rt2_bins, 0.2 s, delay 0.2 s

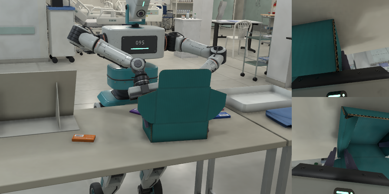R 643 -128 75, 55 5 -84, 15 97 16, 33. L 680 106 31, 78 -12 -61, 16 99 1, 9. Base. Camera 1892 -666 607, -89 36 -29, 37 93 3

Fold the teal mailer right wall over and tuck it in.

0 127 130 121 117 103 128 191 128 128 128 128 128 128 240 128 128 128
